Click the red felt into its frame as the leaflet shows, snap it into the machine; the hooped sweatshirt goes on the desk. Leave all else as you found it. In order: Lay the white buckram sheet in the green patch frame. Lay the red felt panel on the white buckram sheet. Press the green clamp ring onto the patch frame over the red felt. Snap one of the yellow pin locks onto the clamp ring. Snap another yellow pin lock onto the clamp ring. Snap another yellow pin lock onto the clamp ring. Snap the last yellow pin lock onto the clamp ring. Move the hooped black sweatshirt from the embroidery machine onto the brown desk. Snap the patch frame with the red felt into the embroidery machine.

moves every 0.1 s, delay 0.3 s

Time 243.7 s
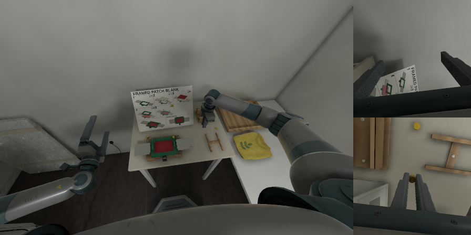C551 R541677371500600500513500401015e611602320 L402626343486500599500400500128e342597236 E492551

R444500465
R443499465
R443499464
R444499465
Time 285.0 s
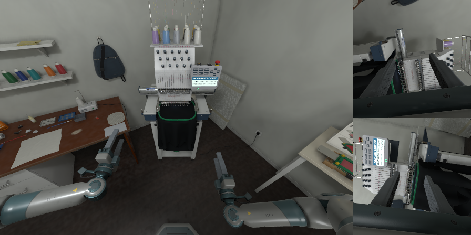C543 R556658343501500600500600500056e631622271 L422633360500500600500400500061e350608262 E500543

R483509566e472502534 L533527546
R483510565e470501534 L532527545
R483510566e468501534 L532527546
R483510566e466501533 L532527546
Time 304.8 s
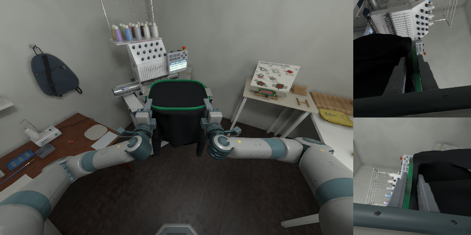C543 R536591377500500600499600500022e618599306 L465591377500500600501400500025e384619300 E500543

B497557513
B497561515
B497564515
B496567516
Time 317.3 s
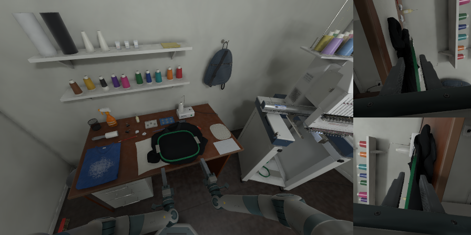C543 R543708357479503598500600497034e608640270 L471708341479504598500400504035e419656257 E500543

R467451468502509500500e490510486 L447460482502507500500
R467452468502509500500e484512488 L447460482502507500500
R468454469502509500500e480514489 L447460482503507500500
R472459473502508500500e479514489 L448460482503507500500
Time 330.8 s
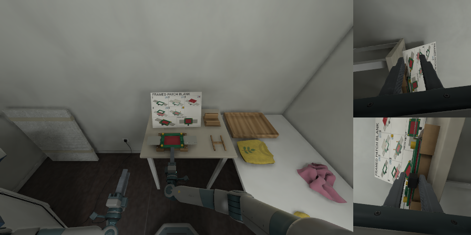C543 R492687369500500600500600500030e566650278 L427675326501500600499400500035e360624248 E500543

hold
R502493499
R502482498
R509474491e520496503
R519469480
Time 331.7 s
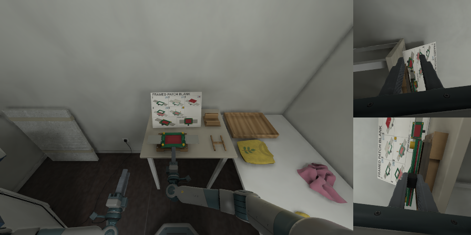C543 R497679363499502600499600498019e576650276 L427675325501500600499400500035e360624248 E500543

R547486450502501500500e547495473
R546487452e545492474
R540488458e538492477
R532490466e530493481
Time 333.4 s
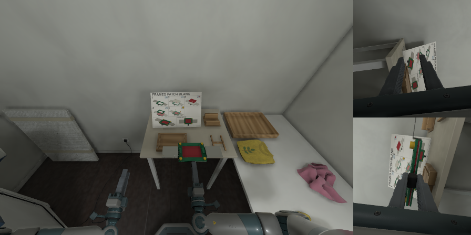C543 R524671334500500600500600500019e605646259 L427675326501500600499400500035e359624248 E500543

B485508508
B471515516
B461519521
B459520522
B465517519
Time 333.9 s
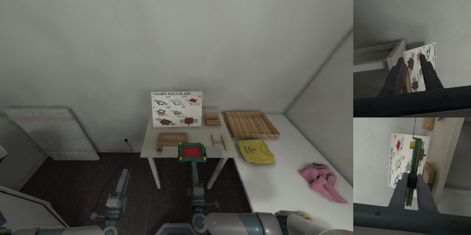C543 R524671333500501600499600499019e603646256 L426675324500501600500400501035e358624245 E500543

B479511512
B492505506
B496508510
B490517523
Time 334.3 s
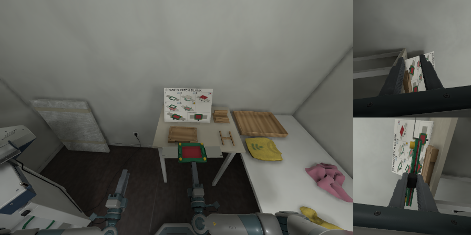C543 R525670335500500600500600500019e606646262 L428675327501500600499400500035e361625250 E500543

B482528536
B474538547
B468545556
B464550562
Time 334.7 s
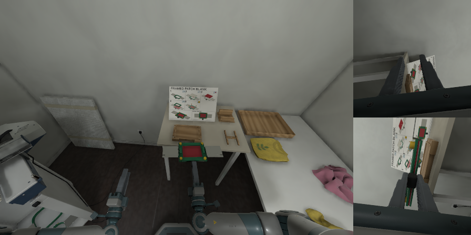C543 R523671333500501600499600499019e599646257 L425675325500501600500400501035e353624241 E500543

B463551566
B462551567
B463550565
B466547561
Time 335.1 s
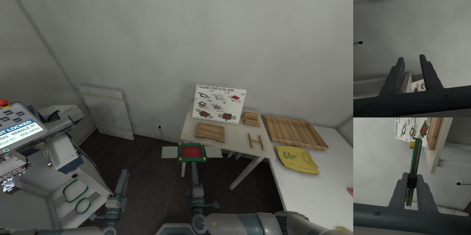C543 R525670334500500600500600500019e602646260 L427675325501500600499400500035e357624242 E500543

B471542555
B476535546
B482527534
B488517521
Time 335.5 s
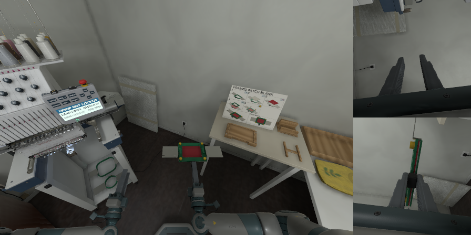C543 R525670334500500600500600500019e603646260 L427675326501500600499400500035e358624244 E500543

B495507510
B499507508
B500516517
B498529530
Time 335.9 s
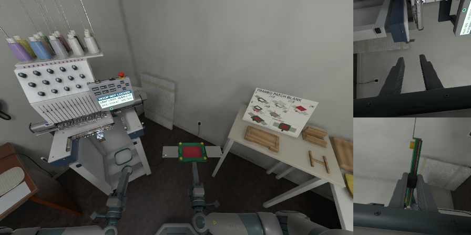C543 R526670335500500600500600500019e607646260 L428675326501500600499400500035e361625249 E500543

B496540542
B494550551
B493557558
B492561563
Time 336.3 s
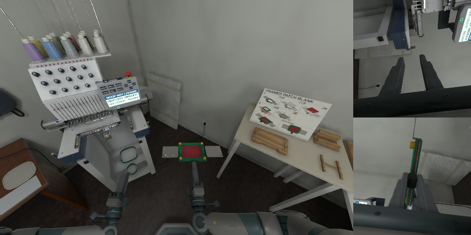C543 R523671334500500600499600500019e598646260 L425675325500500600500400500035e353624244 E500543

B492562566
B492561565
B493558562
B494553557
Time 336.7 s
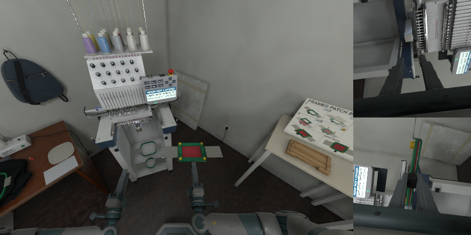C543 R524671334500500600500600500019e605646259 L427675325501500600499400500035e360624247 E500543

B495546549
B496537539
B497526528
B499514515
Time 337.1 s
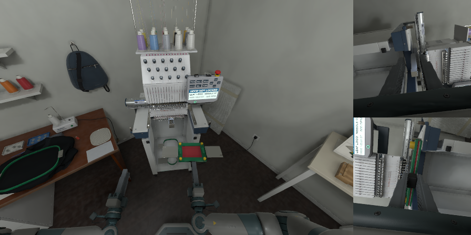C543 R525670334500500600500600500019e603646261 L427675325501500600499400500035e358624245 E500543

hold
hold
hold
hold
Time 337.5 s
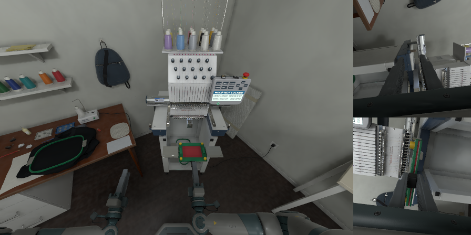C543 R526670335500500600500600500019e607646260 L428675326501500600499400500035e362625249 E500543

hold
hold
hold
hold
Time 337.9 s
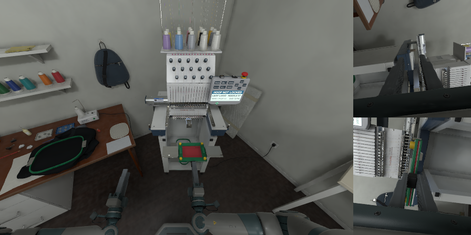C543 R524671334500500600499600500019e604646259 L426675326501500600500400500035e359624248 E500543

hold
R502499511
R503498525
R504498542
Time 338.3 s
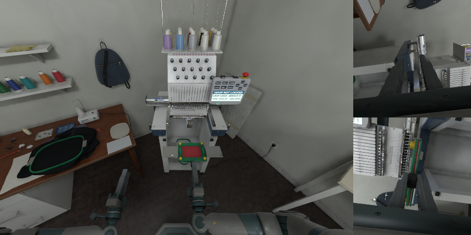C543 R524671334500500600500600500019e605646259 L427675326501500600499400500035e359624248 E500543

R505498553e498491529
R506498559e496490533
R506497561e495489534
R507497559502501500500e493490531
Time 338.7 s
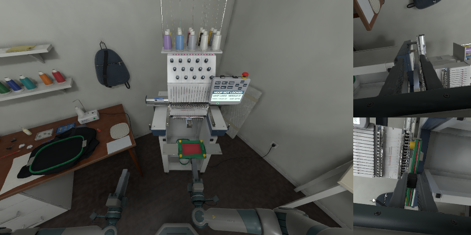C543 R525671346500500600500600500019e605645265 L427675326501500600499400500035e359624248 E500543

R506497555e492490528
R505497545
R504497533
R502498518
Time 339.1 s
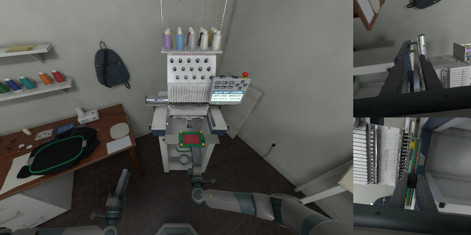C543 R527671364500500600500600500019e603641275 L427675326501500600499400500035e359624248 E500543

hold
R501498501
hold
hold
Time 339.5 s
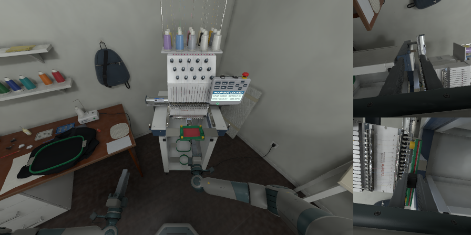C543 R528671375501500600500600500019e601640279 L427675325501500600499400500035e359624248 E500543

R501498500
R500498502
R500497504
R500497506
R500497506
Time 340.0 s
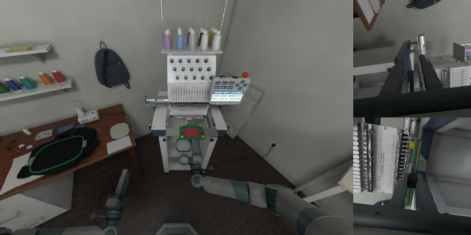C543 R528671376501500600500600500019e601640280 L427675325501500600499400500035e359624248 E500543

R500498506
R500498505501500500500
R500498505
R500498505
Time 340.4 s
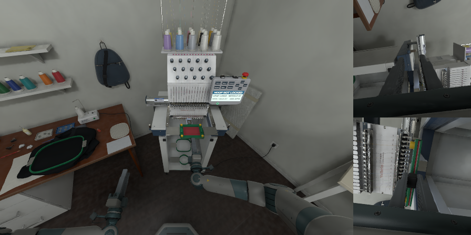C543 R528671378501500600500600500019e601639281 L427675325501500600499400500035e359624248 E500543

R500498506
R500499506
R500499506
R501500505
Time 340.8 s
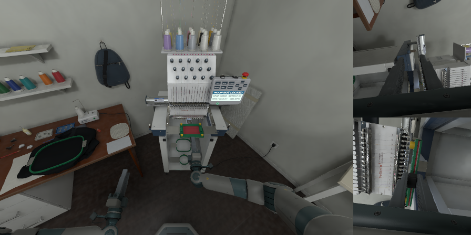C543 R528671380501500600500600500019e600639282 L427675325501500600499400500035e359624248 E500543

R501499505
R501499505
R501499506
R501499506
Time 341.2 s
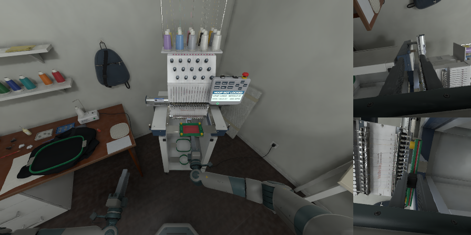C543 R528672382501500600500600500019e599639283 L427675325501500600499400500035e359624248 E500543

R501499506
R501499506
R501499506
R501499506
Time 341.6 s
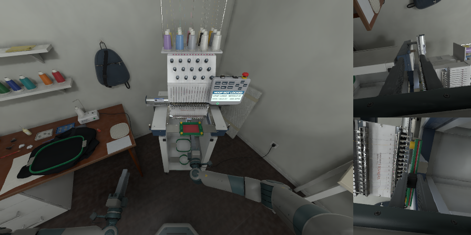C543 R528672385501499600500600501019e598639284 L427675325501500600499400500035e359624248 E500543

R501498506e498497507
R501499506500500500500
hold
hold
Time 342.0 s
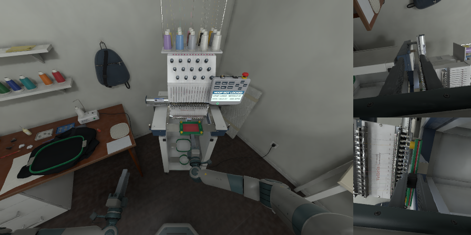C543 R528672387501499600500600501019e597639285 L427675326501500600499400500035e360624248 E500543

hold
R501499513
R501499520
R501499526
R502499527
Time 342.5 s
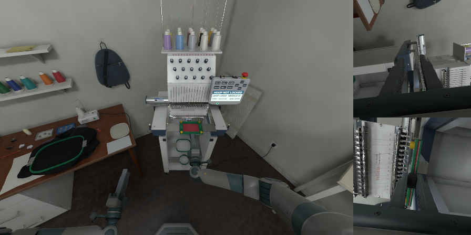C543 R528672387501499600500600501019e597638287 L427675326501500600499400500035e359624249 E500543

R502499526
R502499524
R502499522
R502499520
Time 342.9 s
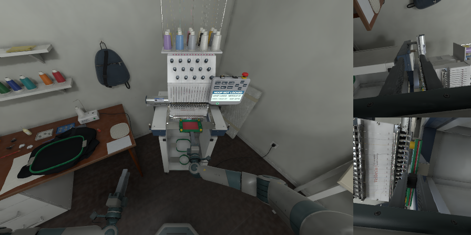C543 R528672394501500600500600500019e595637290 L427675326501500600499400500035e360624248 E500543

R502499518
R502499516
R502499514
R502499513e495495510
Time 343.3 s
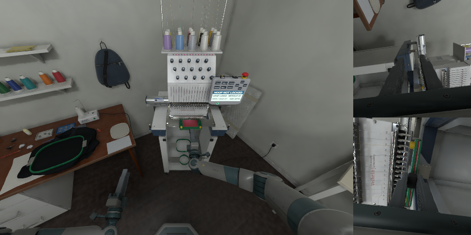C543 R528672401501500600500600500019e592636293 L427675326501500600499400500035e360624248 E500543

hold
hold
hold
R501499509
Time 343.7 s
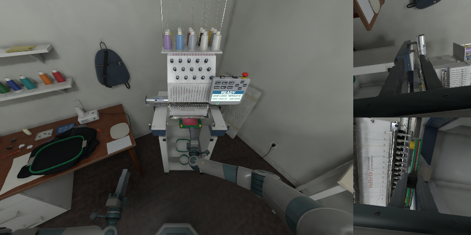C543 R528672404501500600500600500020e591635295 L427675326501500600499400500035e359624249 E500543

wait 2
R501500508499500500525
R501500506
R500500503
R500500495
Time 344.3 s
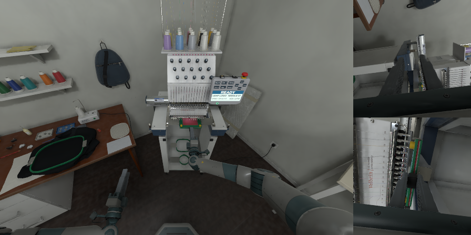C543 R528672404501500600500600500019e591635296 L427675326501500600499400500035e359624249 E500543

R501498492
R501498491
R501499482
R501500470
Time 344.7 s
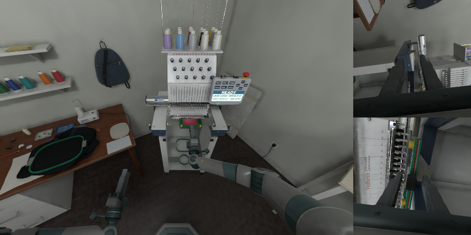C543 R528672404501501600500600499044e592635294 L427675325501500600499400500035e360624247 E500543

R501500453
R501498441e519510472
R501498433e520510469
R502498431e518510469
